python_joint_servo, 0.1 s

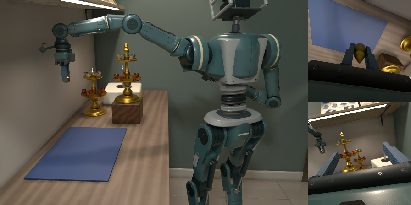R joints 2 23 -53 133 -14 -3 -149, 305 75 306, 46 80 38, 87 -50 1, 110. L joints -15 122 -73 40 1 81 -9, 142 797 318, 0 0 -100, 95 -30 0, 27. Torso joints 496. Base. Camera -1060 800 577, 90 -32 -31, -33 -94 0
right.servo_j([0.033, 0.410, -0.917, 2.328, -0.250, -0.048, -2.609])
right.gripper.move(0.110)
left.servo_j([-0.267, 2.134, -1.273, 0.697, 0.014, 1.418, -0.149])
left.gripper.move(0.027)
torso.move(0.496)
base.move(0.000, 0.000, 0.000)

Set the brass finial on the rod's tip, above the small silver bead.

right.servo_j([0.034, 0.411, -0.914, 2.326, -0.248, -0.045, -2.606])
left.servo_j([-0.269, 2.139, -1.271, 0.703, 0.013, 1.415, -0.147])
left.gripper.move(0.016)
base.move(0.003, -0.001, 0.000)
